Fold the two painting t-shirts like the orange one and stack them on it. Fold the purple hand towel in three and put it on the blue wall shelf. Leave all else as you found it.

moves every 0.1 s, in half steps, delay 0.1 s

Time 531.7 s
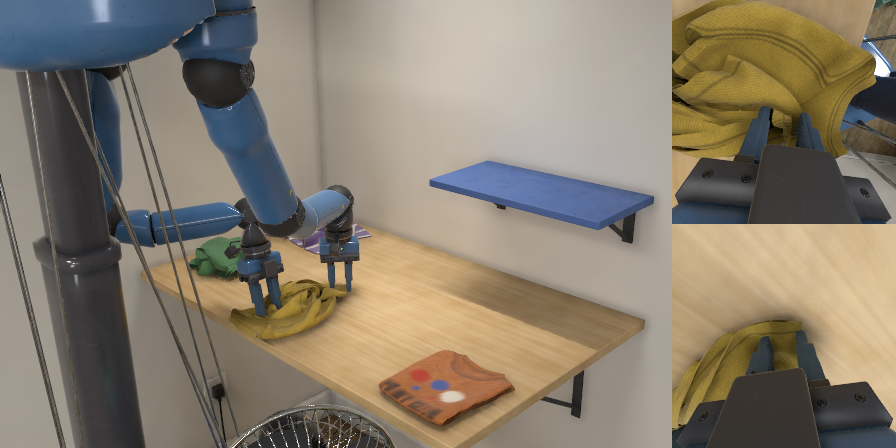C520 R493699685500600500600500508030e466622613 L452696651514598484425500434035e365635647

hold
hold
R500508498498500498500
R500508498498500498496 L502500500500500500494
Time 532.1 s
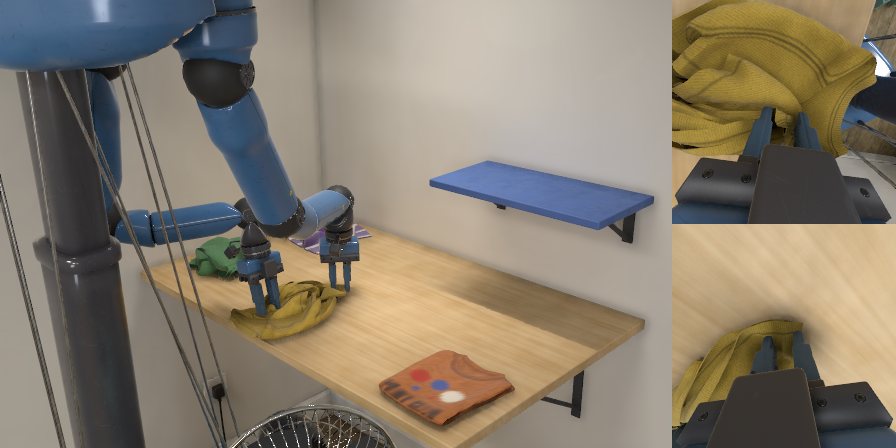C520 R493699685499600501600501508023e465623612 L452696652514598484425500434030e365635647

hold
hold
hold
R502508498500500498494 L500500500500500502492
hold
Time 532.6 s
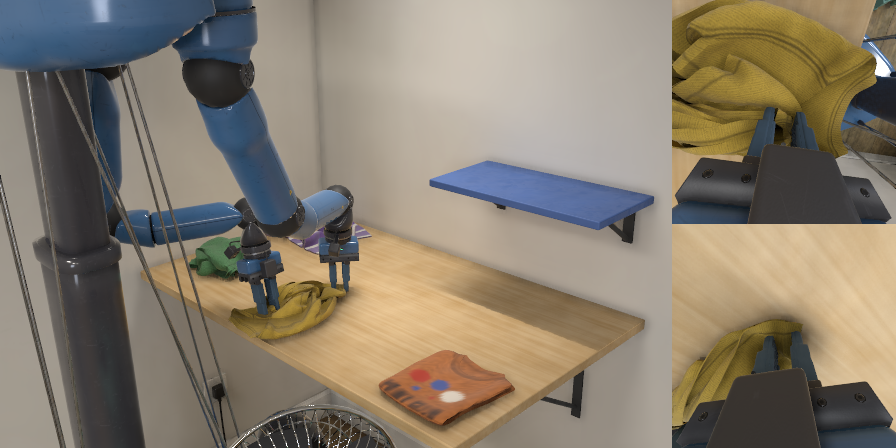C520 R493699685499600500600501508014e465622612 L452696652514598484425500434017e365635647

hold
hold
R502508496498500498495 L502500500500500500495
hold
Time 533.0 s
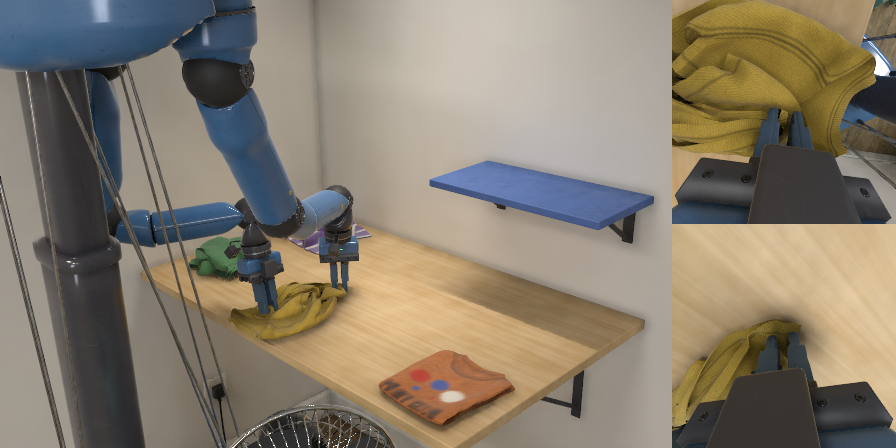C520 R493699685500600501600500508014e465623612 L452696652513598485425500434016e366635647

R502508498
R502508498500500500497 L500500502500500500496
hold
R502508496498500500503 L502500500500500500503
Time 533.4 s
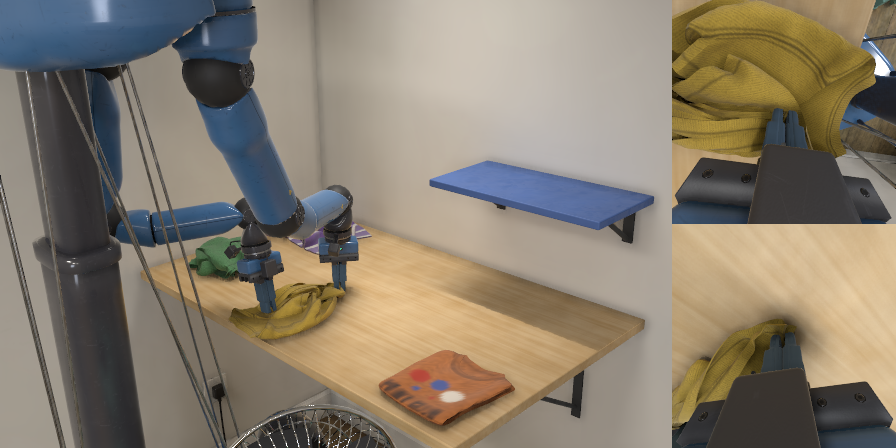C520 R493699685500600500600500508005e465622612 L452696652514598485425500434005e365635647

hold
hold
R502500500500500500500
hold
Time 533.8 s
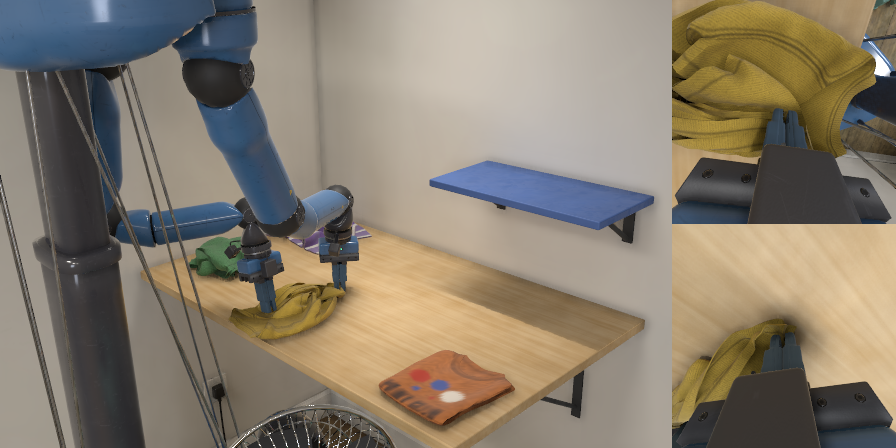C520 R493699685499600500600501508006e465622612 L452696652514598485425500434006e366635647

R500502500
R500502500
hold
R500502500500500500495 L500500500500500500494
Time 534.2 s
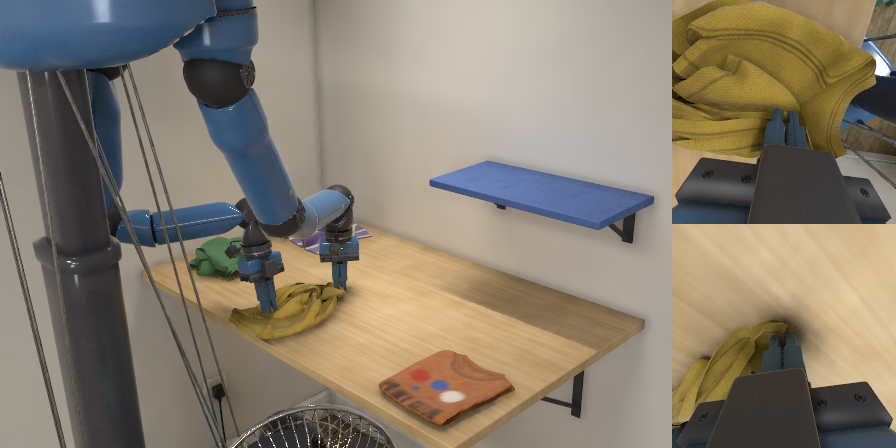C520 R493699685499600500600501508006e466622613 L452696652514598485425500434006e366635647

hold
hold
hold
hold
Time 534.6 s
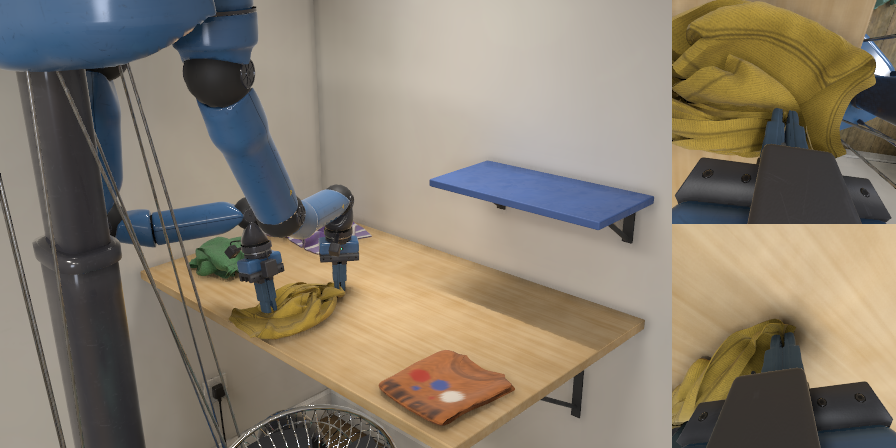C520 R493699685499600500600501508004e466622613 L452696652514598485425500434004e366635647

hold
hold
hold
R504496498 L500490504
R506488496 L500480506
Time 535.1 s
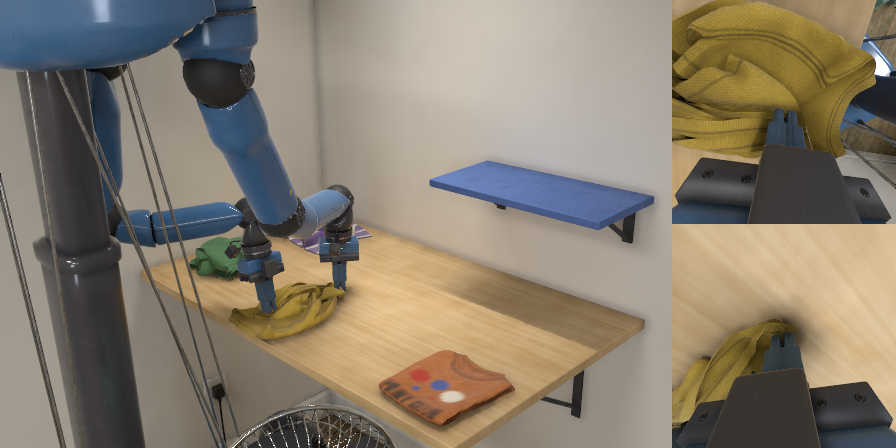C520 R493699685499600500600501508004e466622612 L452695652514598485425500434003e366635647

R508482496 L500472508
R508476494500500498500 L499468510
R508474494 L499464512
R508476494 L499466512
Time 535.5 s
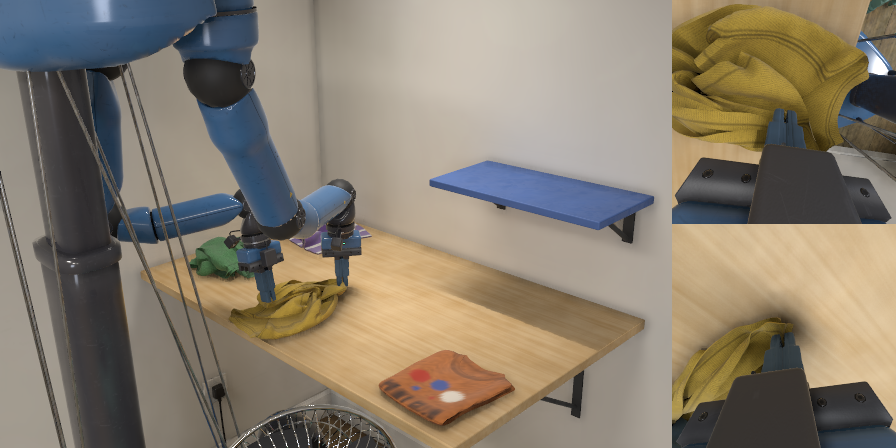C520 R495694684500600500600500508004e465624610 L452688654514598485425500434003e366635647

R506480496 L499470510
R506484498 L500476506
L500488504
hold
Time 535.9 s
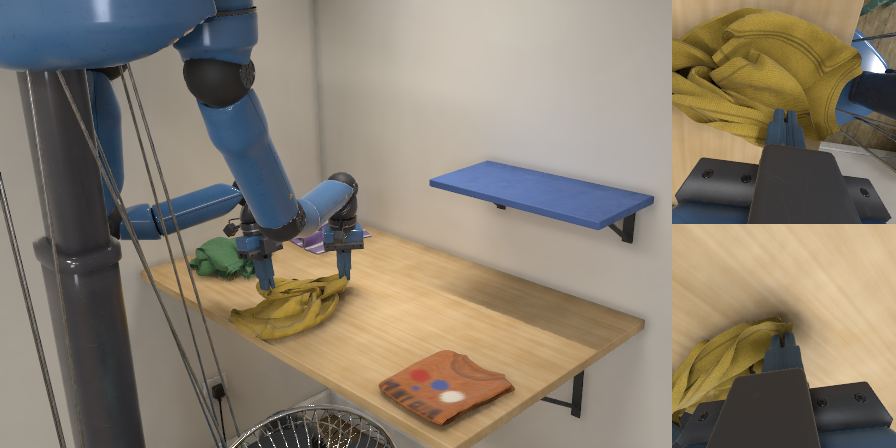C520 R496691683500600500600500508004e466624610 L452683656514598485425500434003e367635647

hold
R500498500
hold
R500498498500502500500 L500496502
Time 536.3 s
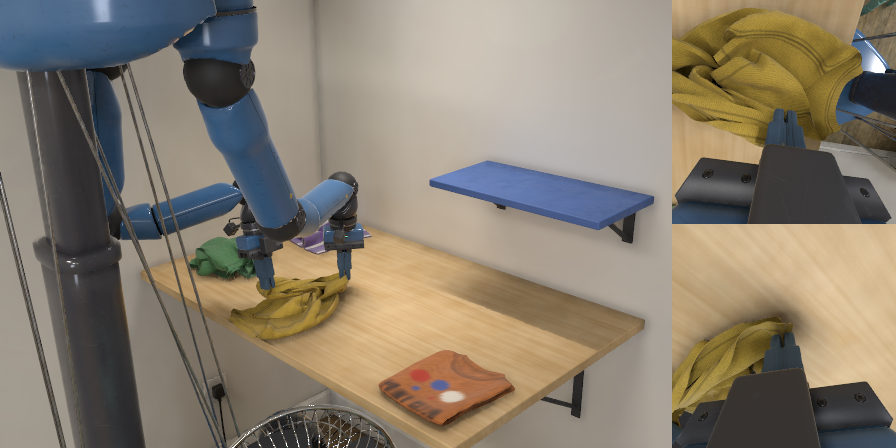C520 R496691683500600500600500508004e466624610 L452683656514598485425500434003e367635647

R504496494500504498500 L502490508502504500500
R506494492500504498500 L501486514504506498500
R506494492502506498500 L501484516504508498500
R508492492502508498500 L501484518506508500500
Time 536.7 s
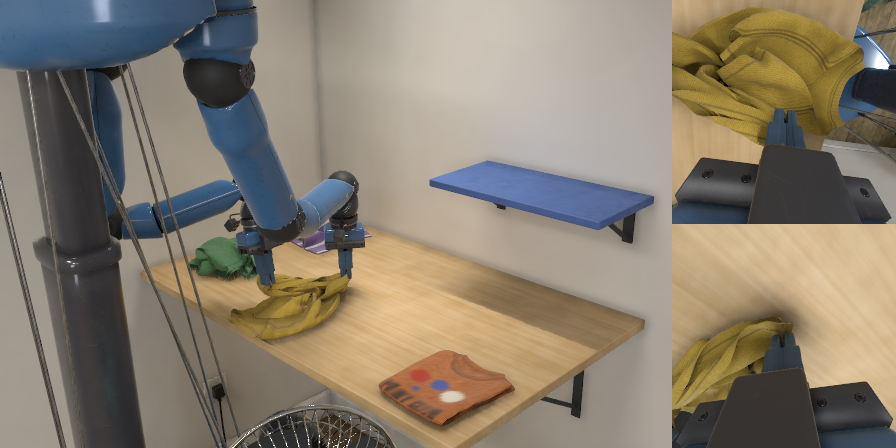C520 R498690682501600501600499505004e465625608 L452680658514598486422502437003e368635647

R509492491502508498500 L503482520506510500500
R511490491502508498500 L505480520506510498500
R511490491502508498500 L507478522506510498500
R513490491502508498500 L506480526508512498500
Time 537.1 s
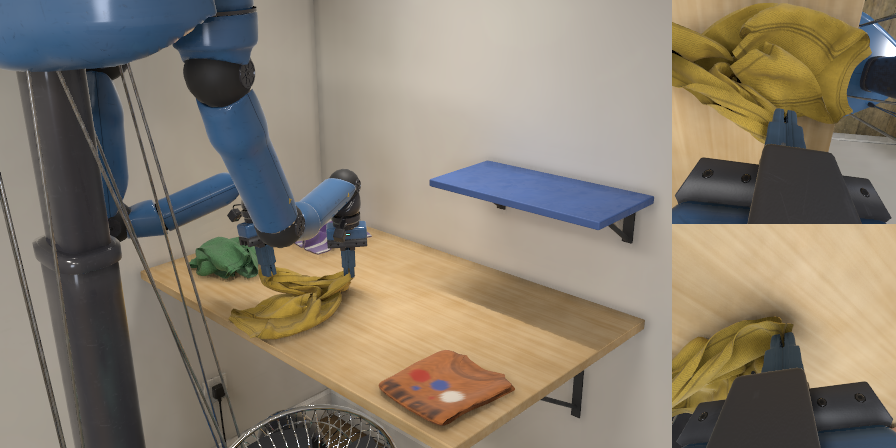C520 R500688681503600502600497499004e465626607 L453677662514598489419505442003e369635647

R515492489502510498500 L506480528508514498500
R515490489504510496500 L508480529508514500500
R515490489504510496500 L510480531510512501500
R515490489502512498500 L512484531510514499500
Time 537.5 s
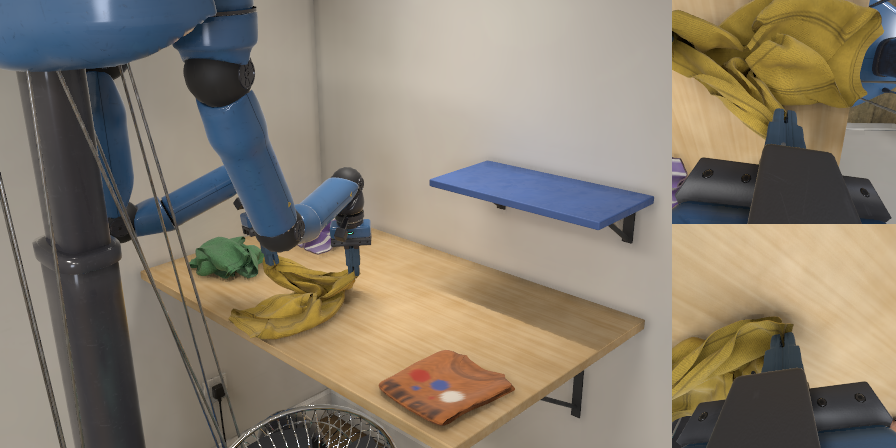C520 R503685678505600505599495491004e465627603 L455672670513599495413509452003e374636648

R517490487502512498500 L514486533508516498500
R519488487504512496500 L516490535510516499500
R519490489504512496500 L518492535510516499500
R519490489504514496500 L520494535510516499500
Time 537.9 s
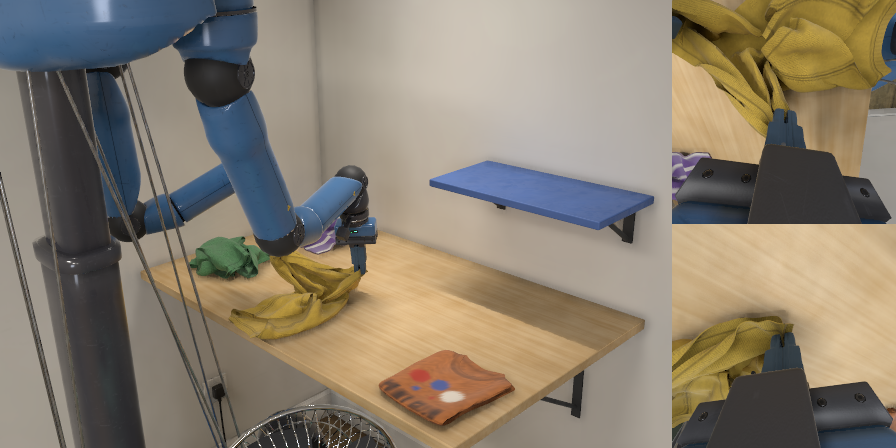C520 R507683675508599507598494482004e465628601 L458669677514599500408513464003e379636650

R521488487506516496500 L522494539510518501500
R525488487506516496500 L524496541510520501500
R527490490506516496500 L527496544510520501500
R527490492506518496500 L529498546510520501500
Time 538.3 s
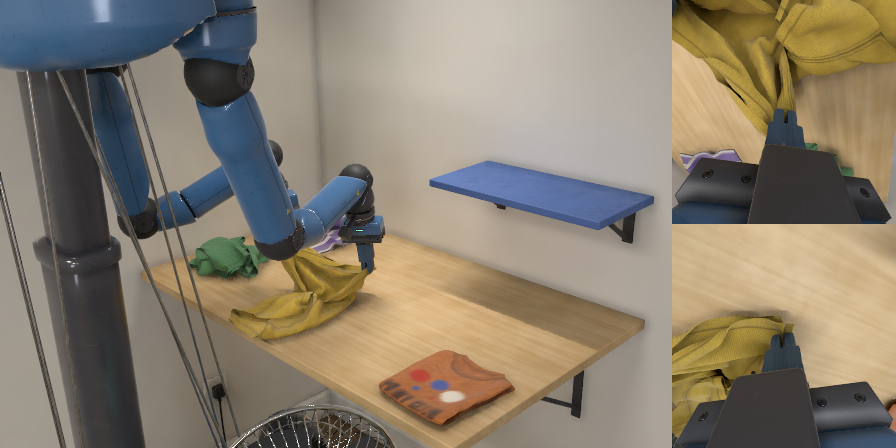C520 R512681673511599511595492470004e465629598 L464669687514599505403514478003e386635653

R529490492506518496500 L531498546510522501500
R529490492506516496500 L533496544510522499500
R528492494506516496500 L533496544510520499500
R526494496508518496500 L532498542510520501500
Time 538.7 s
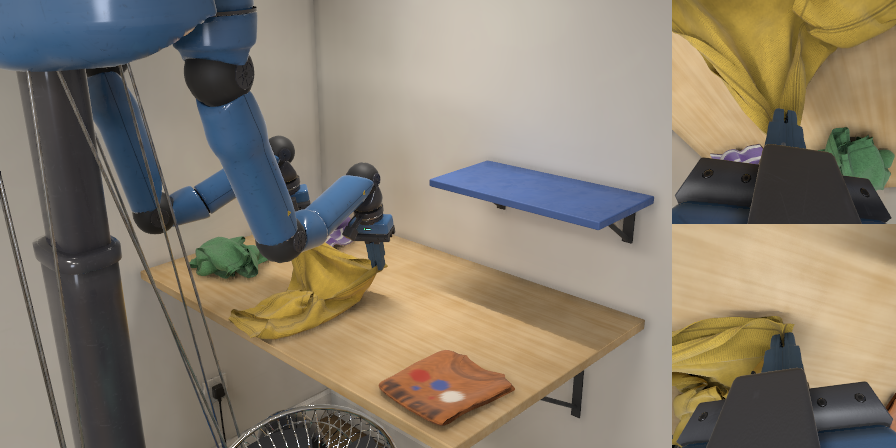C520 R519679671515598514590492457004e466629596 L471668697515598510401515495003e393634657

R526494496508518496500 L532498540510520501500
R524496497506516496500 L532500538510518499500
R524498499508514496500 L530500536510516499500
R522500501508512496500 L528504534508516498500
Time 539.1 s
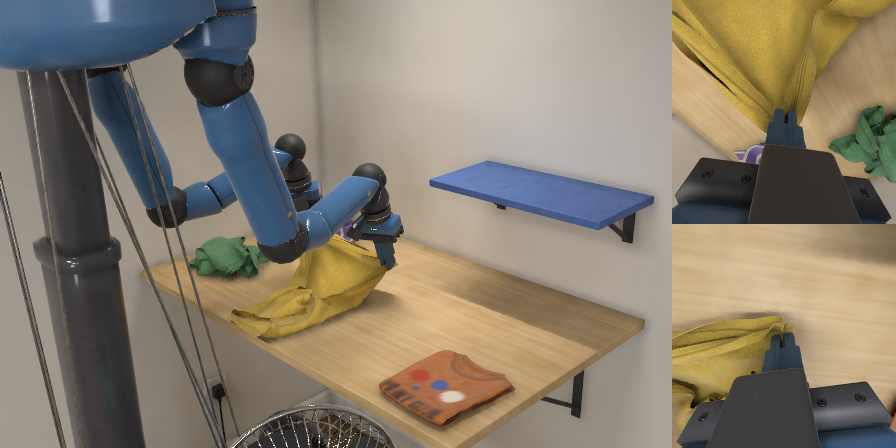C520 R523678671519597517585492447004e467629596 L477668704516598514401515509003e398632660

R522500501508512496500 L528508532508514498500
R524500501508514496500 L526512530508514496500
R522502501508512496500 L526512530506514496500
R520502503508512496500 L524514528506512498500
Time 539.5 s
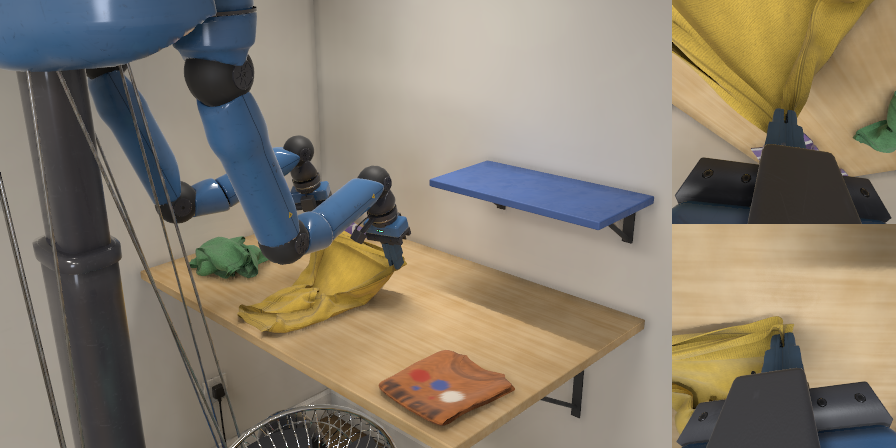C520 R529678671523595521579494439004e468630595 L483671711519597517403515521003e403631663

R520502503508512498500 L525516526508512498500
R520502503508510496500 L523518525506512498500
R520502505506510496500 L521518523506512498500
R518504505506510496500 L519518521506510498500
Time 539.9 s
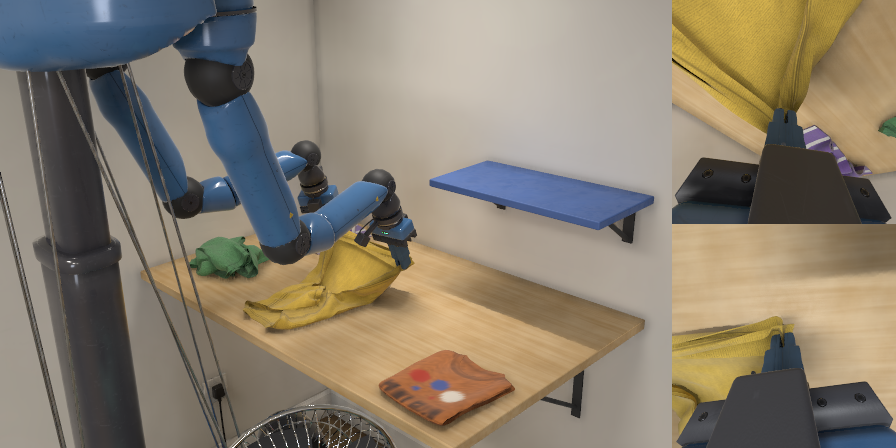C520 R533679673527593525573497432004e469629595 L489675717522596520406515532003e407629666

R516504505506510498500 L517518519506508498500
R514506503504508498500 L515516519506508498500
R514504503504508496500 L513514517504508498500
R512504503504508496500 L513512515504506498500
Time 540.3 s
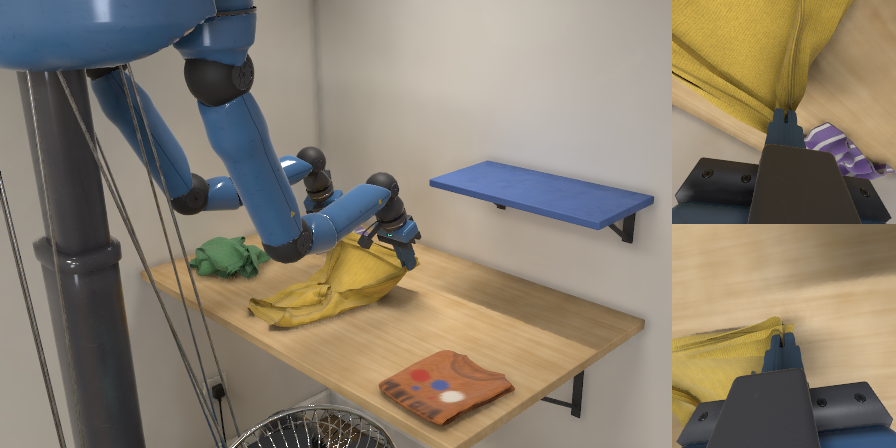C520 R537680674530591527569499427004e469629595 L493679721524595521409515539003e410627668

R510504501502506498500 L511512513504506498500
R506502500502504498500 L506508508
hold
hold
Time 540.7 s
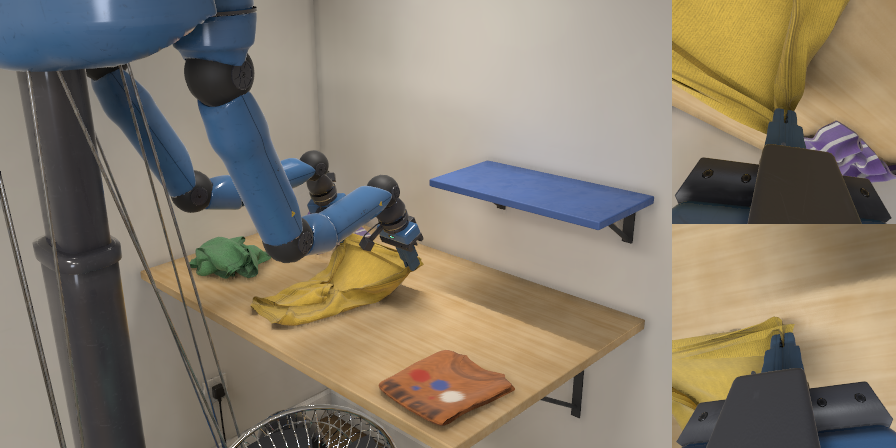C520 R538681675532590529566500425004e470629595 L495681723526594522410515542003e411627669

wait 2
R502502498 L498500500502500498500
R502504500502500496500 L500502502504502496500
R502506502504500494500 L502504502506502496500
R502510502504500494500 L502504502508502494500
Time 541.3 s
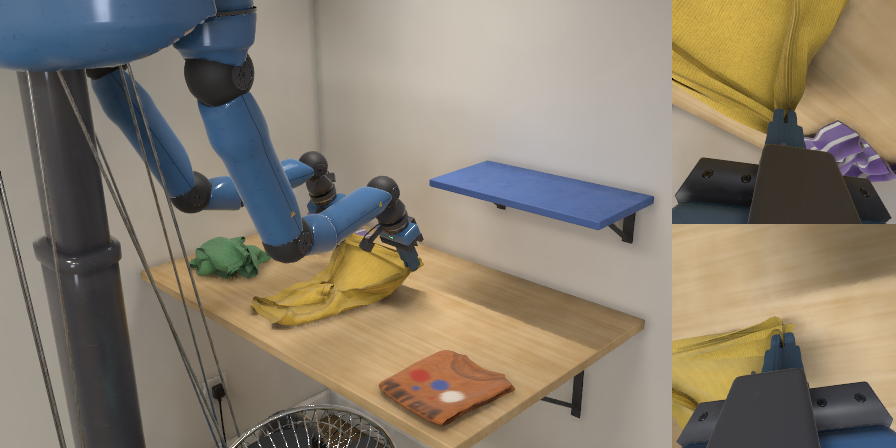C520 R538681675533589530567500425004e469629594 L495681723528593524411516543003e410627668

R502514504504500492500 L502506500510502493500
R500516504504500492500 L502510502510502493500
R500518504506500492500 L502516502508504492500
R500518504506500492500 L502520500508504492500
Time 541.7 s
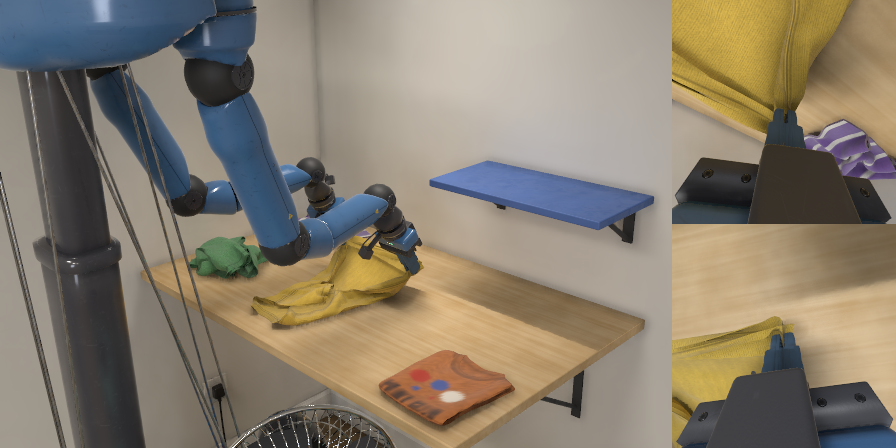C520 R538684676537587533567500425004e467630593 L496683723533590529413517547003e407629666

R500520502506500492500 L502522500510504493500
R500522500504500492500 L500522500510504493500
R498524500504500494500 L500522500508502492500
R498524500 L500524498506502494500
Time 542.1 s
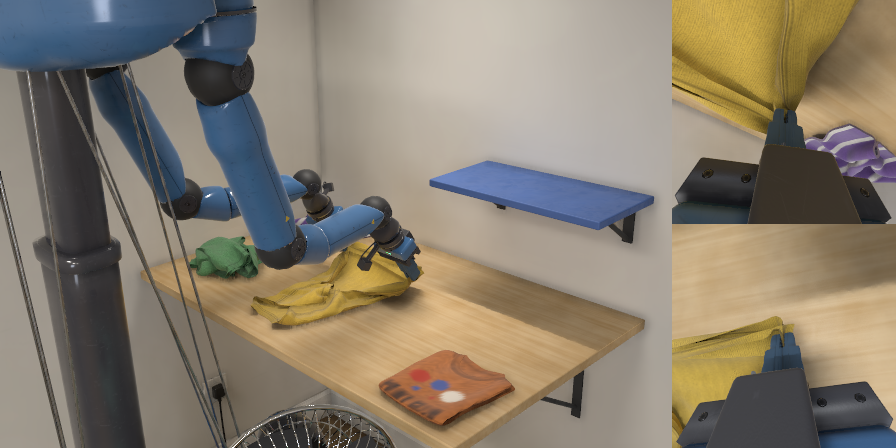C520 R539689677541583537567500426004e466631592 L497687724538586534415518550003e405630665

R498526498502502498500 L498528498504500496500
R498524498502502496500 L498530498502500496500
R498520498 L498526498
R498516498 L498520498502500498500
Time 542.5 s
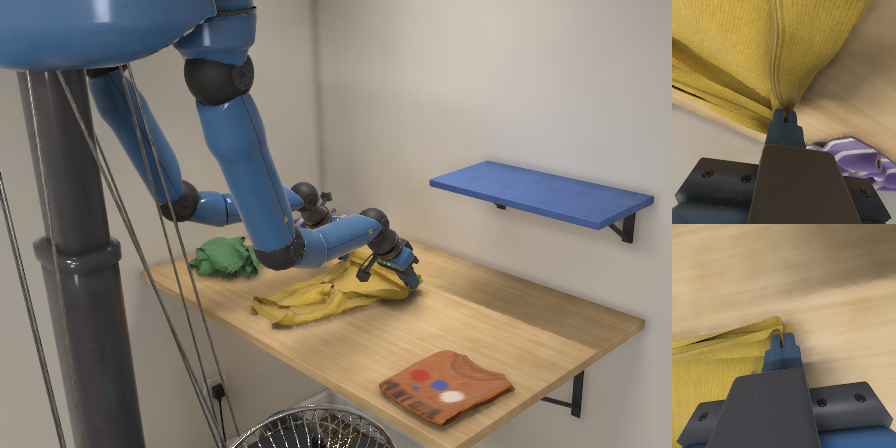C520 R538695677544581539566500425004e465631591 L497694723542584536416519551003e404630664

hold
hold
hold
hold
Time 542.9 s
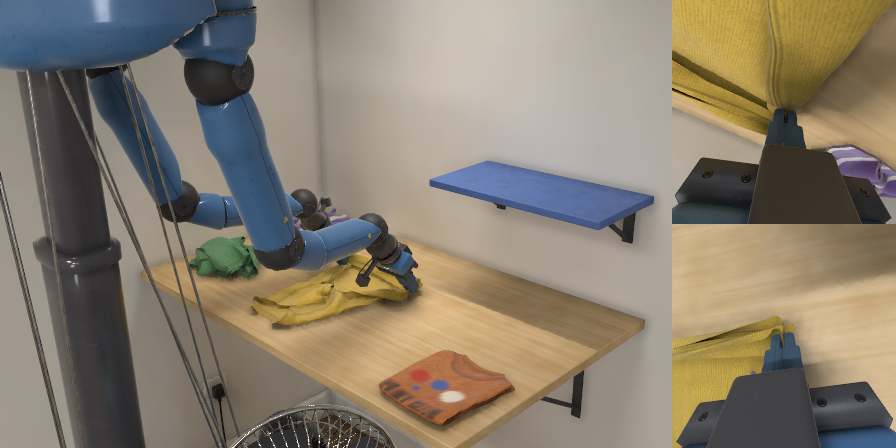C520 R538696677544581539566500425004e465631591 L497696723542583537417519552003e403631664

R500500502 L500500500500502502500
R502502504498500502500 L500502500500502504500
R502502506496500504500 L502502500498502504500
R502500508496500506500 L504502500498504506500
R503500510496500506500 L504502504498506506500
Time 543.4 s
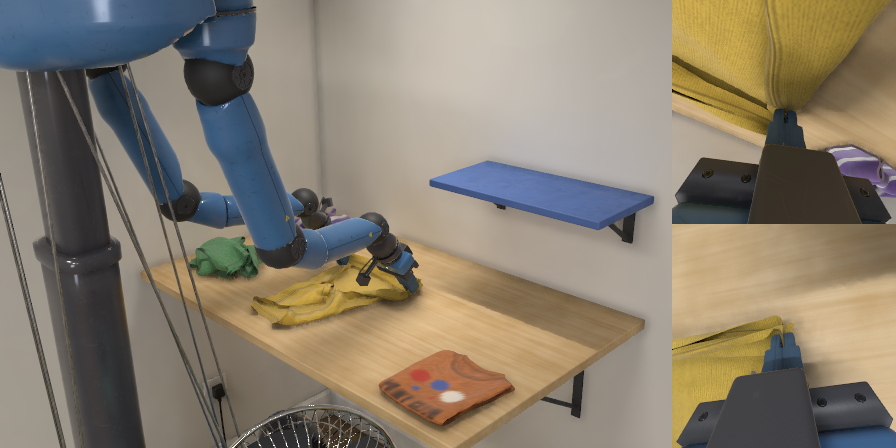C520 R538696678542583537566500425004e467630594 L497696723541584535417518553003e405630665

R503502512496500506500 L506500504498506508500
R505502512496500506500 L510500507500506508500
R505502512494500506500 L510502507500508508500
R509502515494500506500 L511500509498508508500
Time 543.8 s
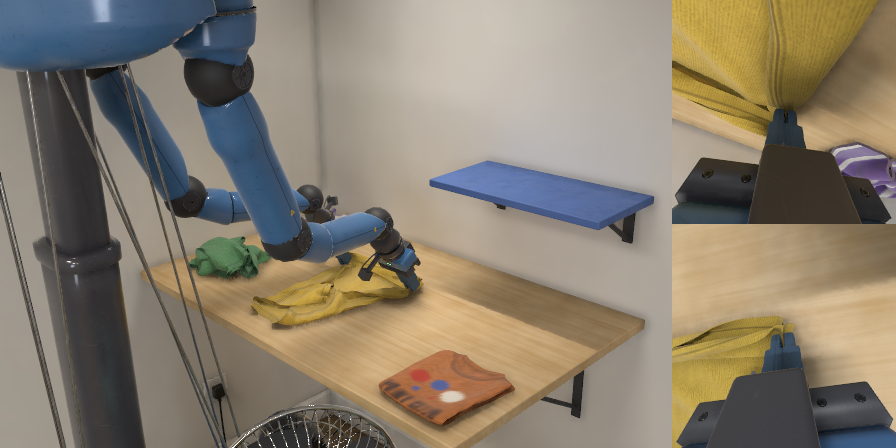C520 R539697680539585535567500425004e470628597 L498697724537587533418514556003e408628666

R509502515496500506500 L511500511498506508500
R509500515496502506500 L513502511498506508500
R511500517 L513502511498506508500
R513502517498500504500 L515500515500504506500
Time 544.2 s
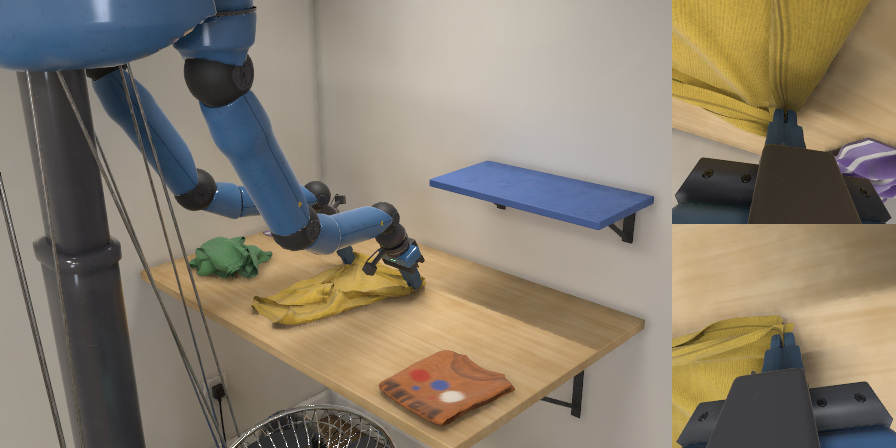C520 R541697683535589530566500425004e475624604 L501697726533590529421510560003e415624671

R513500515 L515500517500504504500
R513500515498500502500 L517502517498504504500
R513500513 L517502517
R511500511 L513500515500502502500
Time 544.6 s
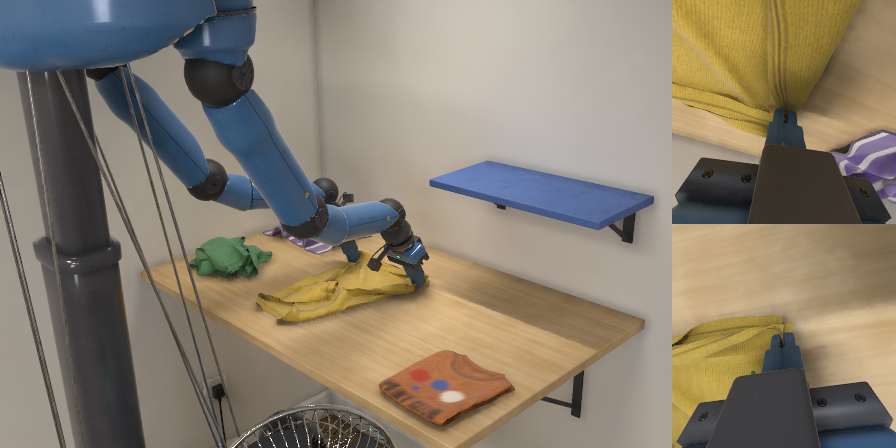C520 R544697687533590529566500425004e479620609 L505697730531591527422508562003e422619676

R509500509500500502500 L509500511500502502500
R506500506
L502500502
hold
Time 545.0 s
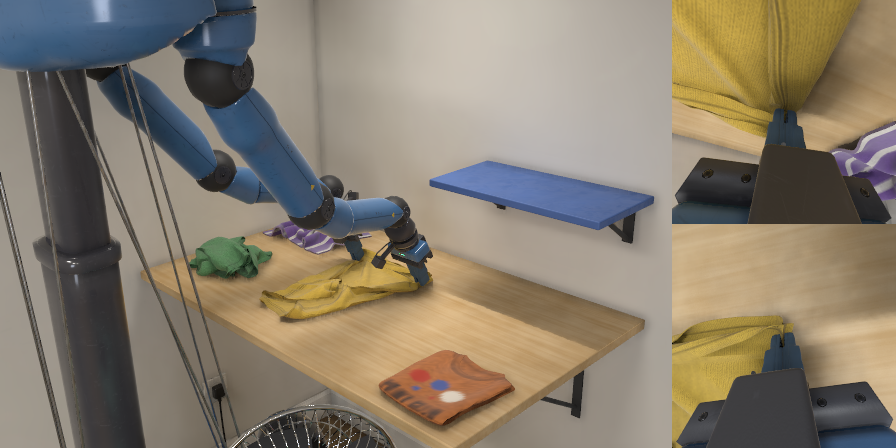C520 R545697689533590529567500425004e481618611 L507697732530591527423507563003e424617677

hold
R500500498500500500510 L500500500500500500510
R502500500500500500503 L502500502500500500504
R504500500500500500506 L502500502500500500507
R504500500 L502500504
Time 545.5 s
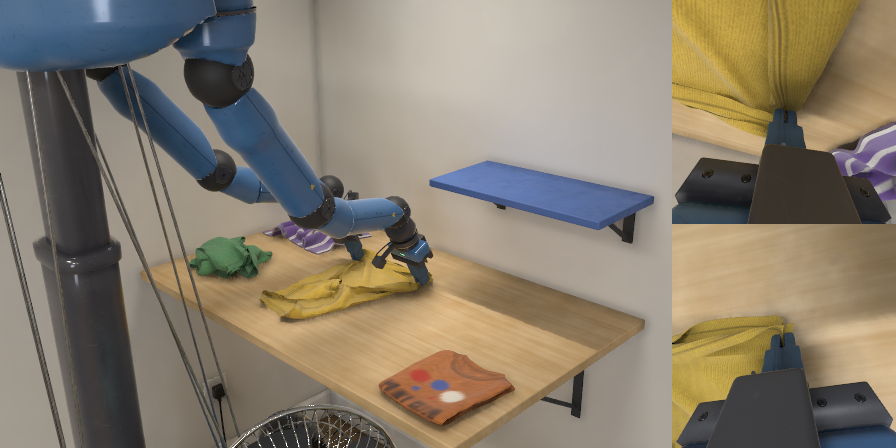C520 R546697689533590529567500425004e481618611 L507697732530591527423507563003e424617678

R504500498 L500500506500502500505
R506498498500500500503 L498498506
R508496496500500500514 L496498506500500500510
R508496494 L496498508
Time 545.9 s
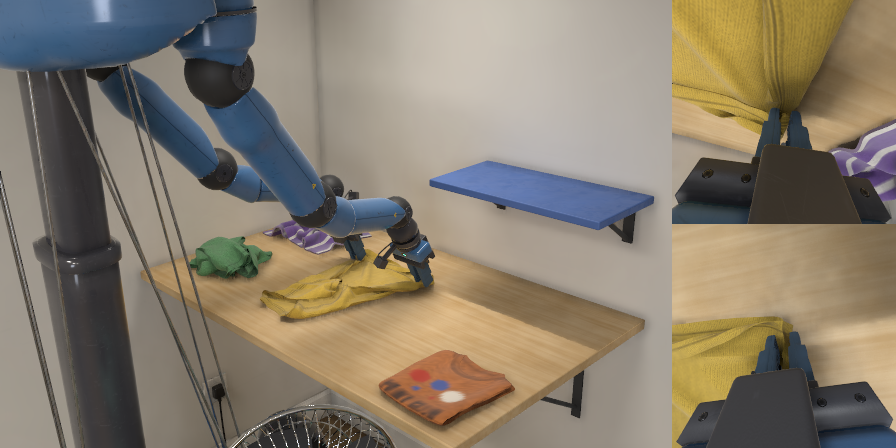C520 R547697688533590529567500425022e482617612 L507697733531591526423508563022e424617678

R506496492500500500507 L493496510500500500507
R506496492 L493496512
R509496491 L491496511500498500500
R511492485498496498500 L487490513498496500500
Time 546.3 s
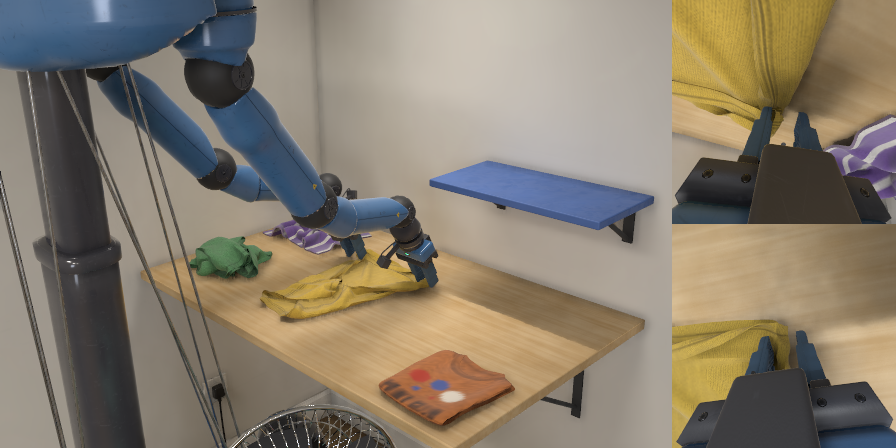C520 R549697687532590529567500425030e482618610 L505697736531591526423508563030e424617679

R511486481498494496504 L483484513496494500504
R507480476498492498500 L481480515496492502500
R508476474496492498500 L479478517496490502500
R504476474494488500500 L477476515494488502500
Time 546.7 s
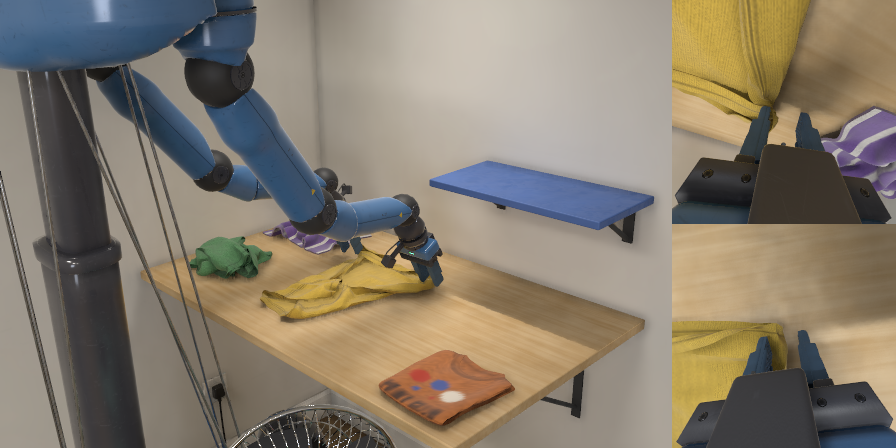C520 R551693682533590529570498429034e481621606 L502693739529592526420509559034e421618680

R499478476490482501500 L475478511490482501500
R492480471486476503500 L474478504488476503500
R486480469484472505500 L468480498488472503500
R478480465484472505500 L462480492488470503500
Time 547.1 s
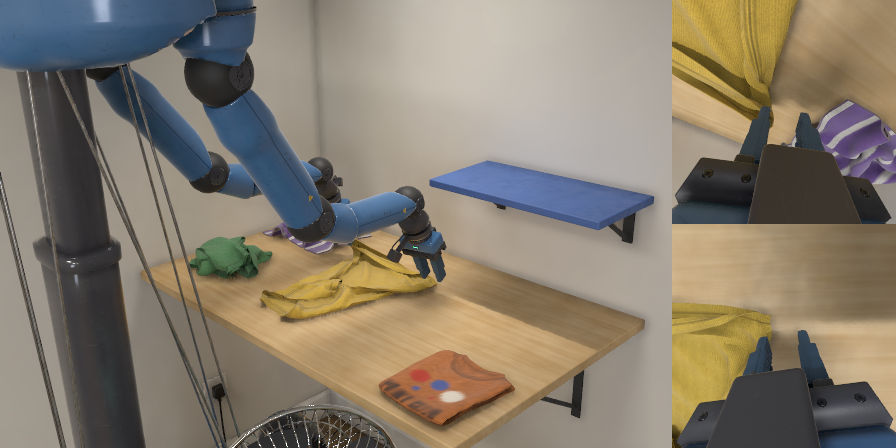C520 R550688676527593526580493441034e480623602 L496688741524595522411512545034e418620680

R472480460484472505500 L457482487486470505500
R468482458484472505500 L455480483486472505500
R466482458486474505500 L453482481488474503500
R464484458486476505500 L453484479490476503500
